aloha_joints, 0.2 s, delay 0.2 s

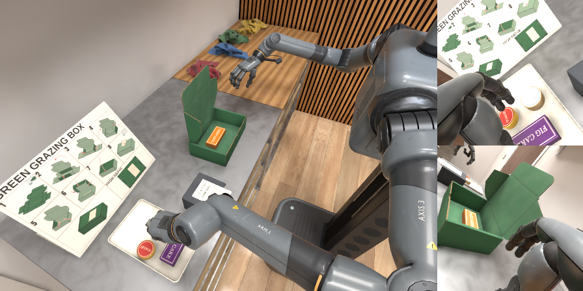R joints 16 49 -10 99 93 -62 -49, 584 -237 935, 17 30 -94, 44 83 34, 62, tips 17 8 123, 27 86 125, 6 86 124, -16 86 121. L joints -24 82 3 111 61 -40 26, 486 504 918, 0 0 -100, -100 -5 0, 65, tips 17 -6 123, 27 -88 124, 6 -88 124, -13 -40 66. Torso joints 694. Base. Camera 259 657 1555, 30 -59 -75, -89 -45 -1
[-0.416, 1.426, 0.054, 1.936, 1.065, -0.689, 0.446, 0.68, 0.017, -0.006, 0.123, 0.027, -0.088, 0.124, 0.006, -0.088, 0.124, -0.013, -0.040, 0.066, 0.274, 0.861, -0.175, 1.734, 1.624, -1.073, -0.861, 0.64, 0.017, 0.008, 0.123, 0.027, 0.086, 0.125, 0.006, 0.086, 0.124, -0.016, 0.086, 0.121, 0.694, 0.000, 0.000, 0.000]

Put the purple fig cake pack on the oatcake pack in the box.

[-0.415, 1.438, 0.053, 1.909, 1.097, -0.674, 0.416, 0.68, 0.017, -0.006, 0.123, 0.028, -0.088, 0.124, 0.006, -0.089, 0.125, -0.013, -0.040, 0.066, 0.274, 0.862, -0.176, 1.736, 1.622, -1.073, -0.859, 0.64, 0.017, 0.008, 0.123, 0.027, 0.086, 0.125, 0.006, 0.086, 0.124, -0.016, 0.086, 0.121, 0.694, 0.000, 0.000, 0.000]
